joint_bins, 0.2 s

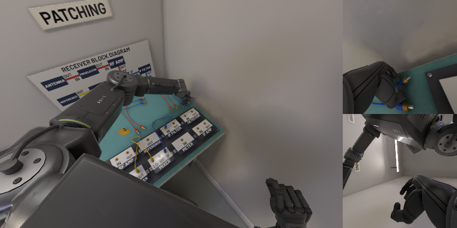R joints -50 11 16 135 158 -60 -154, 277 -187 1086, 91 42 8, -24 35 91, 12, tips 14 22 90, 14 57 91, 5 36 63, -8 34 55, -18 33 50. L joints 76 23 -108 59 62 -37 51, 659 152 850, -7 1 -100, -99 10 7, 0, tips 15 -31 89, 16 -48 91, 5 -36 55, -8 -34 49, -18 -33 44. Torso joints 788. Base. Head 22 53. Camera 121 28 1450, 55 23 -80, 38 -92 0

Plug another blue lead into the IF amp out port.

128 128 128 128 128 128 128 39 128 128 128 128 128 128 128 128 128 128 128 128 128 128 128 130 131 128 135 123 128 133 0 127 131 131 127 125 131 128 128 128 128 128 127 128 127 127 128 128 128 128 128 128
